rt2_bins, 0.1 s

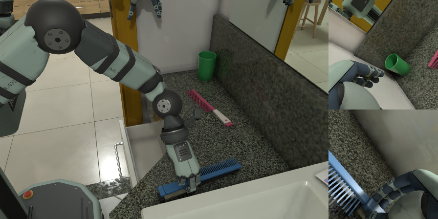R 532 -334 833, 0 0 -100, 14 -99 0, 13, tips 13 26 105, 20 51 105, 5 51 105, -8 36 47. L 541 150 1081, 0 0 -100, -100 0 0, 81, tips 13 10 103, 18 -89 104, 3 -89 105, -11 -90 102. Camera 374 -678 1362, 21 75 -63, 96 -27 0

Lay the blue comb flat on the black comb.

0 128 127 126 129 128 128 255 128 128 128 128 128 128 128 128 128 128 128 128 128 128 128 128 128 128 0 128 128 128 128 128 128 128 128 128 128 128 128
